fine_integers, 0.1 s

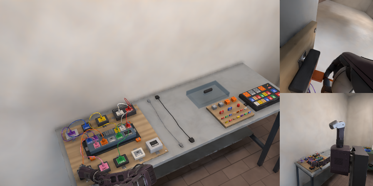R 512 -333 63, 80 -46 -38, 55 82 17, 0, tips 11 31 91, 16 44 92, 6 38 53, -8 36 47, -18 35 43. Base. Camera -316 41 1311, 52 -55 -65, -76 -65 -6
51204,-33329,6316,6830,18504,-2194,0,1069,3125,9062,1575,4390,9217,562,3792,5283,-836,3584,4717,-1804,3469,4279,0,0,0

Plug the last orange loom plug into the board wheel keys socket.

51232,-33401,6349,6812,18549,-2206,0,1474,2975,8961,1525,4843,9114,562,3690,5848,-836,3483,5125,-1706,3319,4736,-3,-24,0
